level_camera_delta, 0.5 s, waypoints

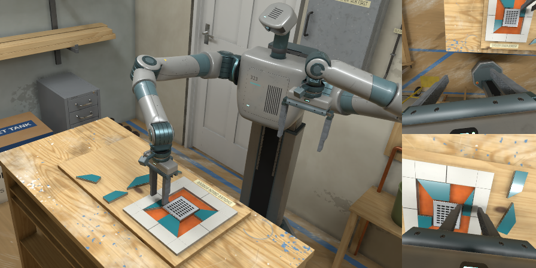R -77 915 1124, 0 100 0, -71 0 70, 52. L 378 646 1128, 0 100 0, -83 0 55, 128. Camera 974, 4 50 87, 100 -8 0

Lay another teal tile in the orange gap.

R358494523500500500500 L499500500500500500500
